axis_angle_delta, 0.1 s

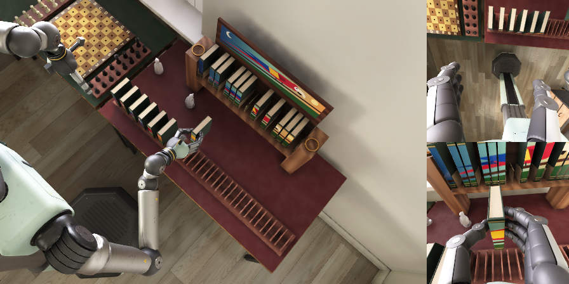R 635 -187 235, 91 -2 -41, -2 -100 1, 19, tips 0 -20 144, 23 17 147, 0 17 147, -23 16 146. L 435 190 507, 0 0 -100, 0 -100 0, 126, tips 0 76 145, 23 -74 147, 0 -74 147, -23 -74 147. Base. Camera 302 -487 1552, 26 16 -95, 67 -74 6

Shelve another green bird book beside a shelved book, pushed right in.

right position: 3.3 -3.4 2.7; rotation: -0.01 -0.79 -0.61 0.8; gripper: 0.4; thumb: 0.0 2.3 -1.1; index: 0.0 -1.3 -0.5; middle: 0.0 -1.4 -0.5; ring: 0.0 -1.3 -0.5
left position: -0.1 0.0 0.1; rotation: 0.36 -0.93 -0.08 0.1
